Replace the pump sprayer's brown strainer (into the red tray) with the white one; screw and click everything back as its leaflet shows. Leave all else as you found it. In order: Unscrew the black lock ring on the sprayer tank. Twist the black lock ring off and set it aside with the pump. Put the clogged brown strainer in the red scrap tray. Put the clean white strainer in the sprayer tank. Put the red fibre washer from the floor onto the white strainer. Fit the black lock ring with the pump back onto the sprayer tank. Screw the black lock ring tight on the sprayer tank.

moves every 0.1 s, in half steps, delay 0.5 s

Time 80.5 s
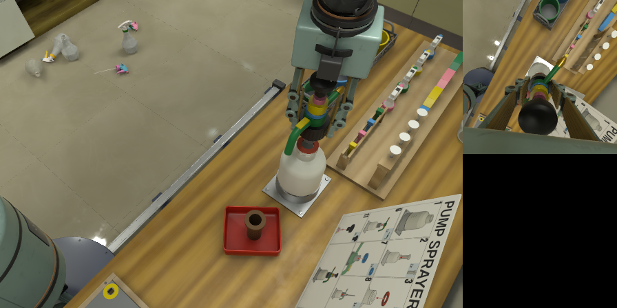C557 R538644364500600500596500473057e436503342

R500518500500502500500
R500524500
R500524500
R500530500
R500538500
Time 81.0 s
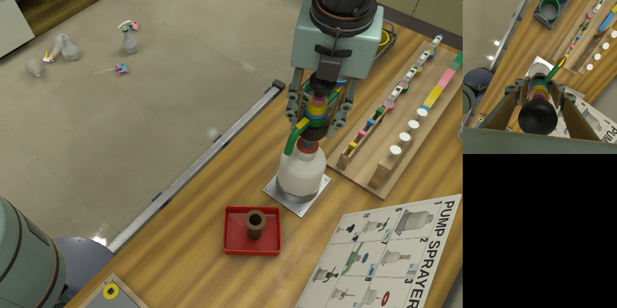C557 R538644364500600500596500473057e436503342

R500536500
R499528502
R500522500
R500520500
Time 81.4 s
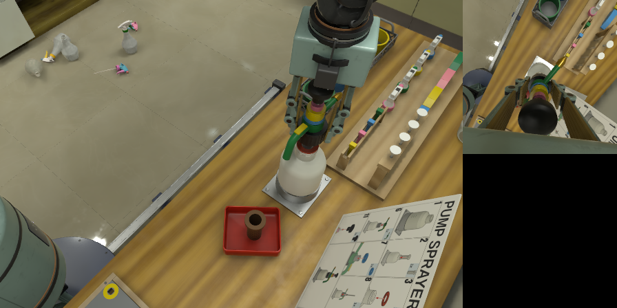C557 R538650364500600500596500472057e438504343

R500518500
R500516500
R500510500
hold
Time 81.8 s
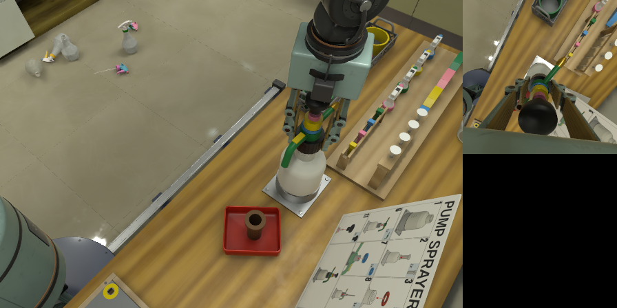C557 R538657364500600500596500472057e441506344

hold
hold
hold
R501500503501502498500
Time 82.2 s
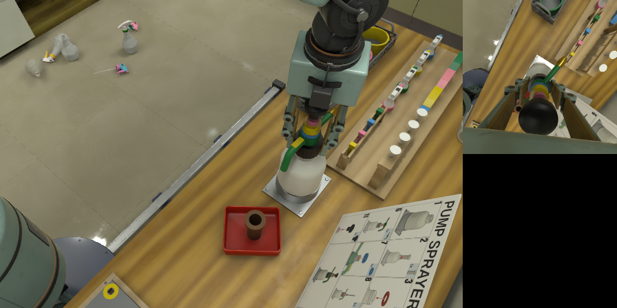C557 R538661364499600500596501472057e443508344

R501500503501512498500
R501500503501526498500
R501500503501550498500
R501500503501570498500
R501500503501582498500
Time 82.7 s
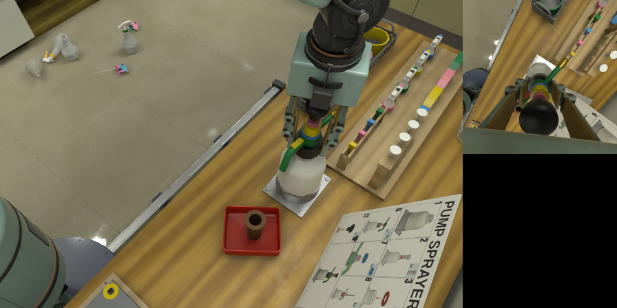C557 R538661364499600500596501472057e444508344

R501500503501584498500
R501500503499584497500
R501500503499584497500
R501500503499584497500
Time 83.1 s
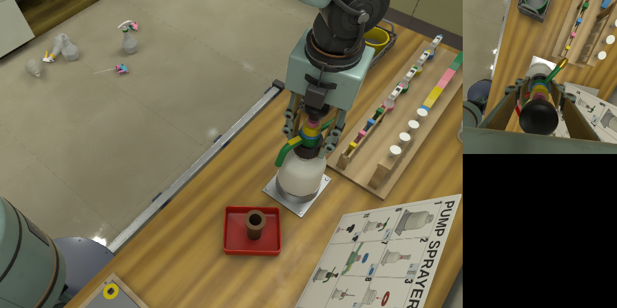C557 R538661364499600500585501448057e444508344

R501500503499584497500
R501500503500584500500
R501500503500584500500
R501500503500584500500
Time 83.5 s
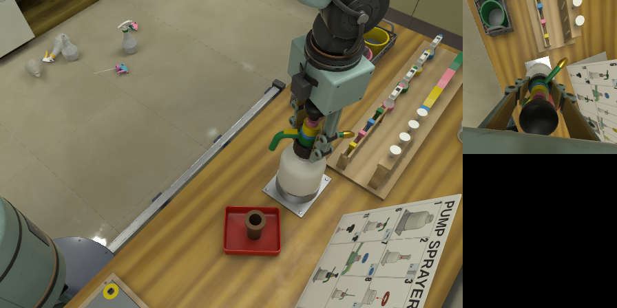C557 R538661364500600500540501408057e444508344

R501500503500584500500
R501500503500584500500
R501498503500584500500
R501498503500584500500
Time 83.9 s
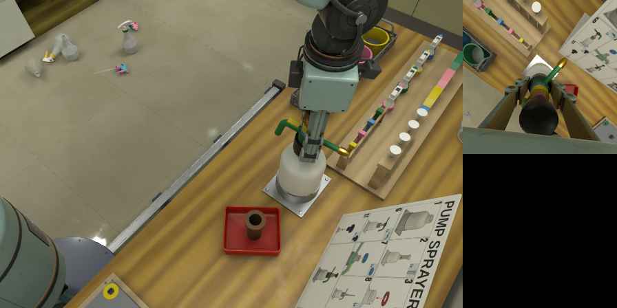C557 R538661364500600500480501402057e443508344

R501498503500584500500
R501498503500584500500
R501498503500584500500
R501498503502584501500
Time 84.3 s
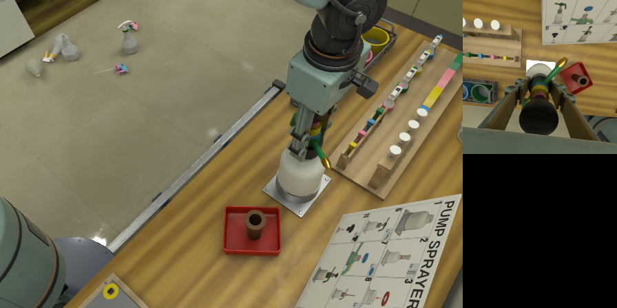C557 R538661364500600500427500432057e443508344

R501498503502586501500
R501498503500586500500
R501498503502584501500
R501498503503584499500
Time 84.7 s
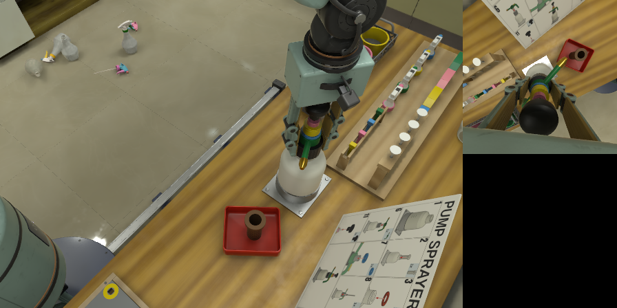C557 R538661364501600500401501486057e443508344

R501498503503580499500
R501498503502560501500
R501498503500538500516
R501498503502520501500
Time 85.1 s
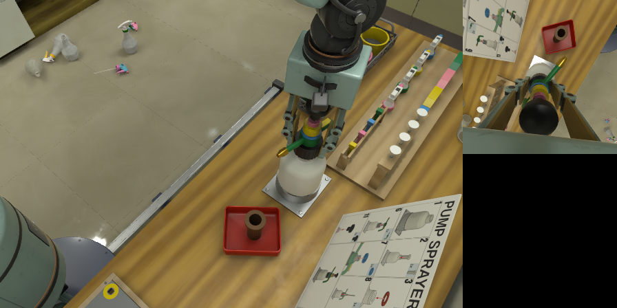C557 R538661364500600500411501547057e443508344

hold
hold
R500500500
hold
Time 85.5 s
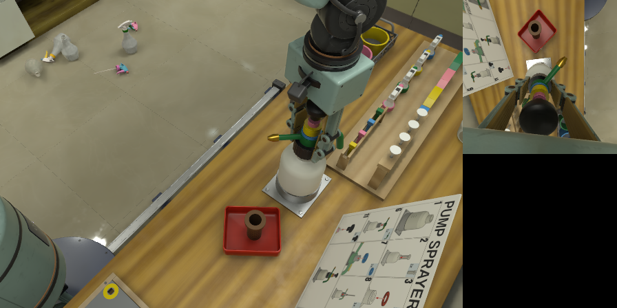C557 R538661364500600500444501583057e443508344

R500498500
R500486500
R500472500
R498448499
R498434499500496500500
R498438499500478500500
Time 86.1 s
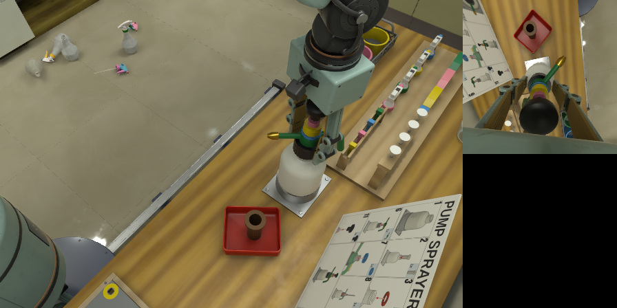C557 R538661364500600500449500586073e444508344

R500458500500458500500
R500482500500440500500
R500494500500426500500
R502500501498418499500
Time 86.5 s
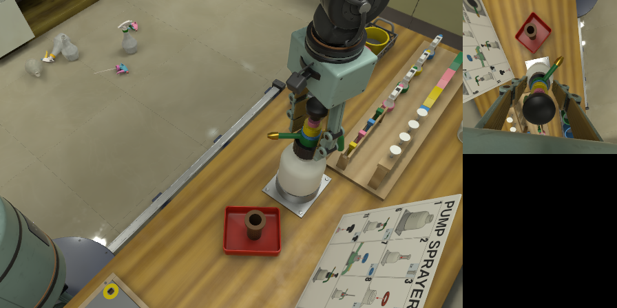C557 R538655364500600500449500586073e441506343

R502502501497418501500
R500500500499418502500
R501502498500416500500
R498500499500416500500
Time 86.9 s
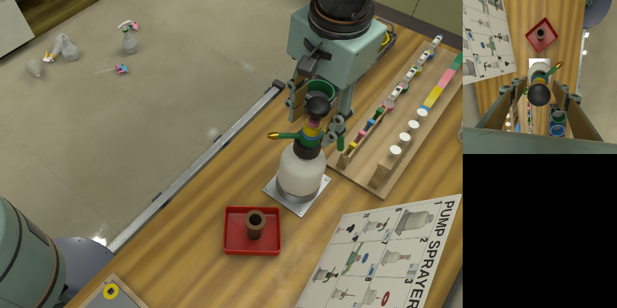C557 R537645364501600501428500569073e436503342

R497498501500416500500
R502500501500418500500
R500500500500418500500
R500500500500416500500
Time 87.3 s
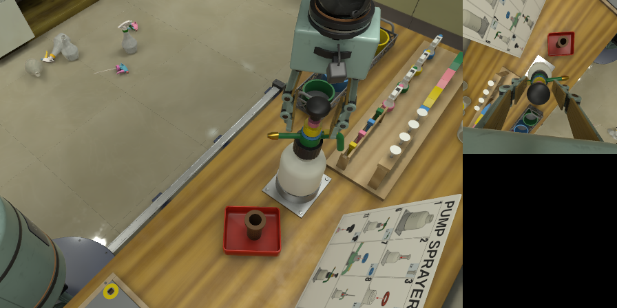C557 R538646364500600500401500515073e437503343

R500500500500416500500
R500500500500416500500
R500500500498416499500
R500500500498418499500
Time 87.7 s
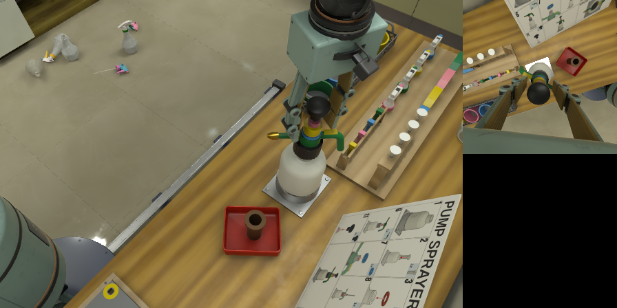C557 R537646364500600500411500455073e437503343

R500500500500418500500
R501500498500416500500
R500500500500416500500
R500500500500418500500
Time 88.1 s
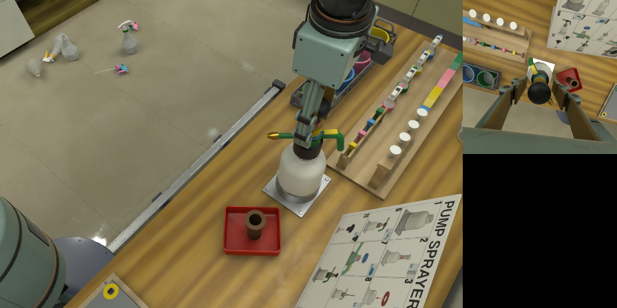C557 R537646364500600500454500411073e437503343

R500500500500418500500
R500500500500416500500
R500500500500416500500
R500500500498416499500
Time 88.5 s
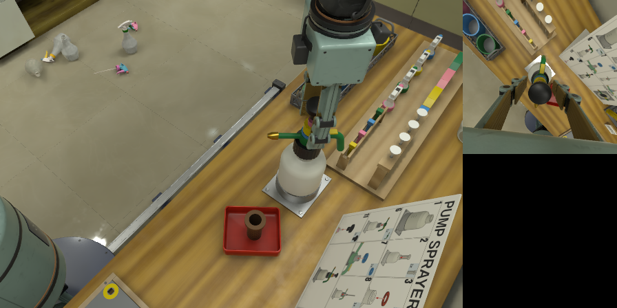C557 R538646364500600500514500401073e437503343

R500500500498418499500
R499498502500418500500
R502500501500416500500
R500500500500416500500
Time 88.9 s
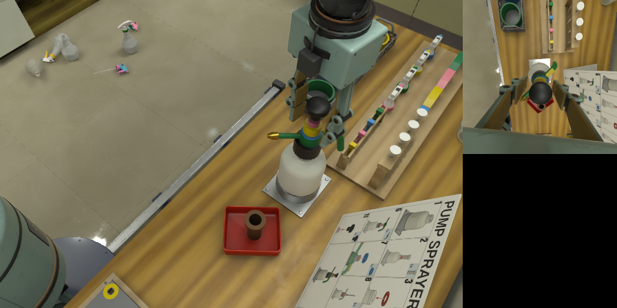C557 R537646364500600500569500428073e437503342

R500500500500418500500
R501500498500418500500
R500500500500416500500
R500500500500416500500
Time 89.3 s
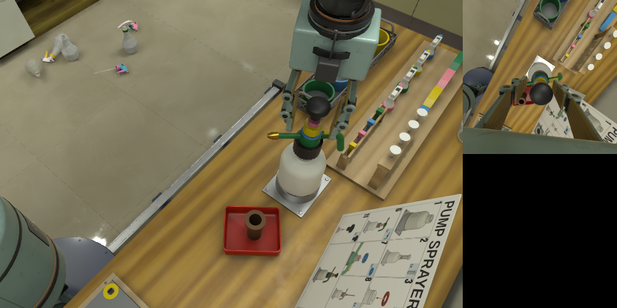C557 R537646364500600500598500481073e437503343

R500500500500418500500
R500500500500418500500
R500508500500426500500
R500522500500442500500
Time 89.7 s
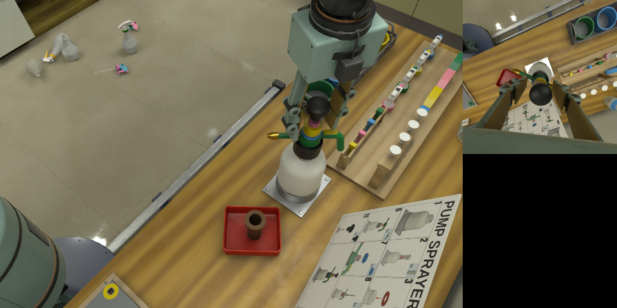C557 R538645364500600500591500541073e437503343

R500542500500462500500
R500562500
R500566500501496498500
R500552500
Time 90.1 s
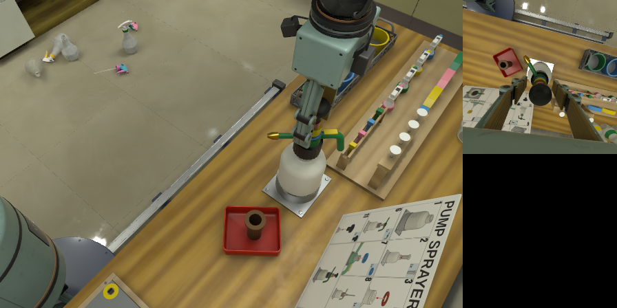C557 R538646364500600500550500587073e437503343

R500526500499500497472
R500512500
hold
hold
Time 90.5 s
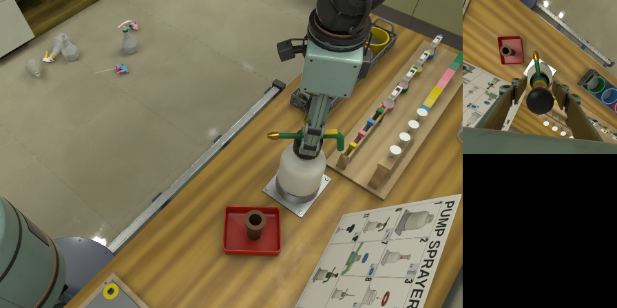C557 R538654364500600500522500598073e440506343

hold
hold
hold
hold
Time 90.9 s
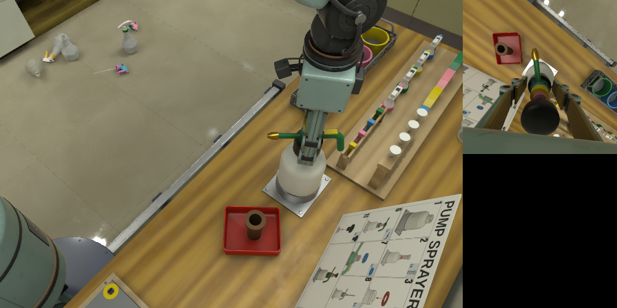C557 R538661364501600500521500598069e443508344

R499498502500512500500
R499498502500528500500
R499498502502552501500
R500500500502572501500
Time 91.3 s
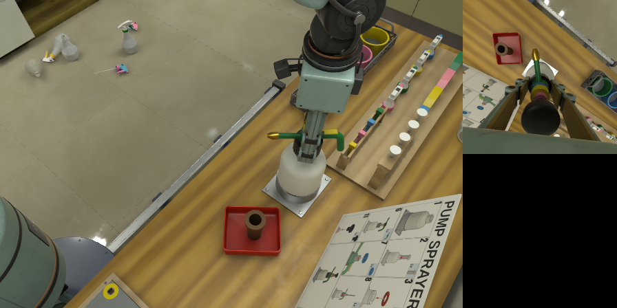C557 R538661364501600500521500598056e443508344

R500500500502580501500
R499500502500582500500
R499500502500582500500
R499500502502582501500
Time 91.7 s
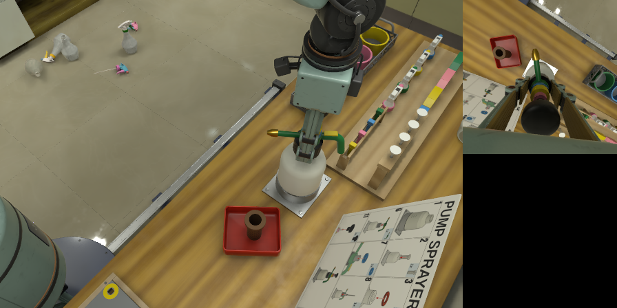C557 R538661364501600500535500594056e443508344

R500500500502580501500
R500500500503582499500
R499500502500582500500
R499500502500582500500
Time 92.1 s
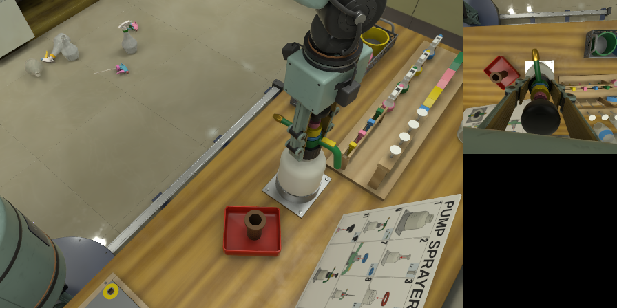C557 R538661364501600500581500558056e443508344

R499500502500580500500
R500500500503582499500
R499500502503582499500
R499500502501582498500
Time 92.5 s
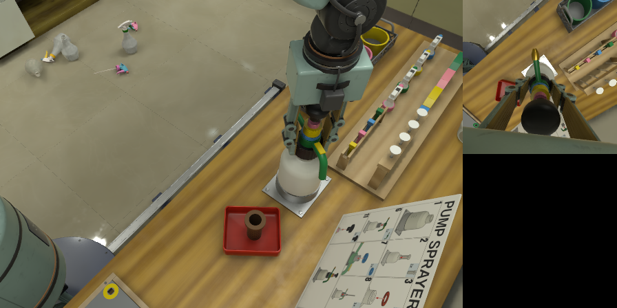C557 R538661364500600500600500502056e443508344

R499500502500580500500
R500500500502582501500
R500500500502582501500
R499500502502582501500
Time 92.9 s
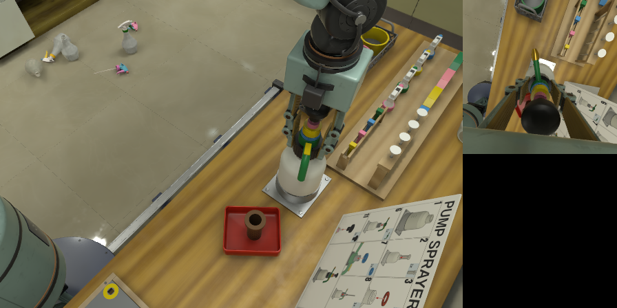C557 R538662364500600500583500444056e444508344

R499500502502580501500
R499500502502582501500
R500500500502582501500
R500500500502582501500
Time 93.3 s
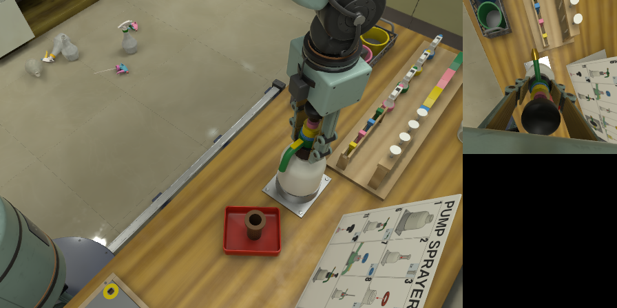C557 R538662364501600500537500407056e443508344

R500500500503582499500
R499500502503582499500
R499500502501580498500
R499500502501580498500
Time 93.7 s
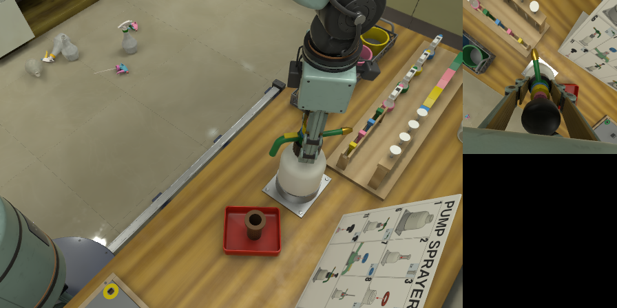C557 R538662364500600500477500403056e444508344

R499500502503582499500
R500498500503572499500
R500498500501552498500
R499498502501530498516
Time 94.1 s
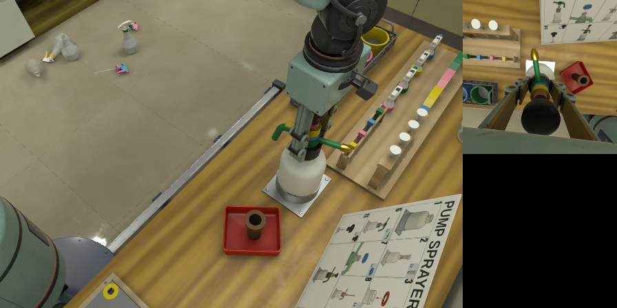C557 R538662364500600500426500433056e444508344

R499498502501512498500
hold
hold
hold
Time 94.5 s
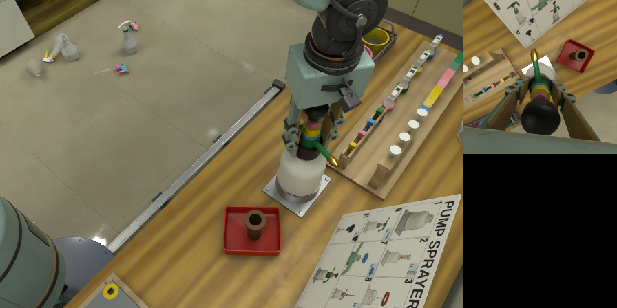C557 R538662364500600500402500482056e444508344

hold
R500496500
R500484500
R500464500
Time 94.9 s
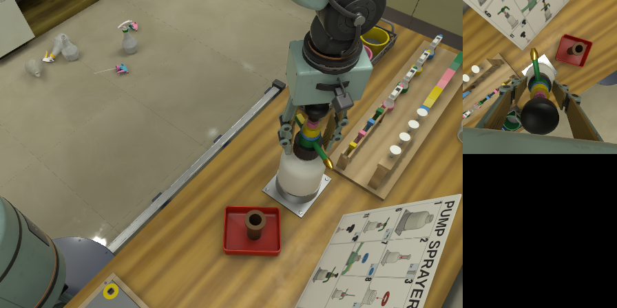C557 R537662364500600501400501491073e444508344

R500440500
R500434500499492502500
R500444500499474502500
R500468500499454502500
R500486500500432500500
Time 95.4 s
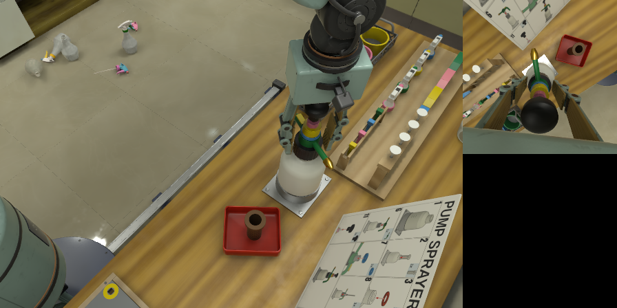C557 R538660364501600501400501490073e443507344

R500496500500420500500
R501500498500418500500
R502500501500418500500
R500500500500418500500
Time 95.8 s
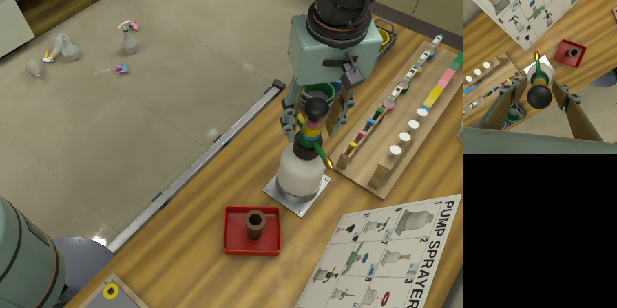C557 R537648364501600500402501482073e437503343

R500502500498418499500
R501500498498418499500
R500500500500418500500
R500500500500420500500
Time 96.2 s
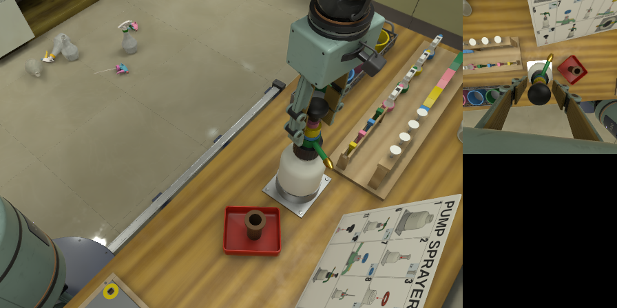C557 R537646364500600500425501434073e437503343

R500500500500420500500
R500500500500418500500
R500500500500418500500
R500500500498418499500
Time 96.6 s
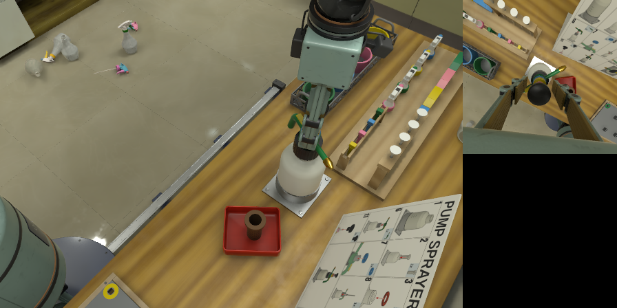C557 R538646364501600500477500403073e437503343

R500500500498420499500
R500500500500420500500
R500500500500418500500
R500500500500418500500
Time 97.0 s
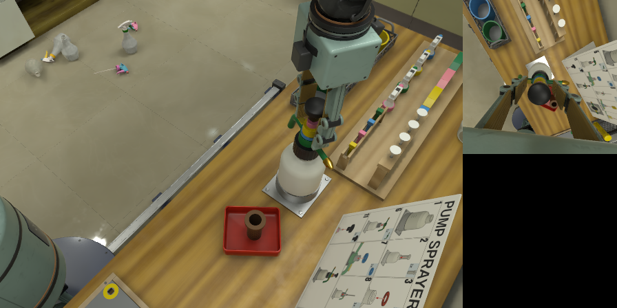C557 R537646364500600501536500407073e437503342

R500500500500418500500
R500500500500420500500
R500504500500424500500
R500518500498440499500
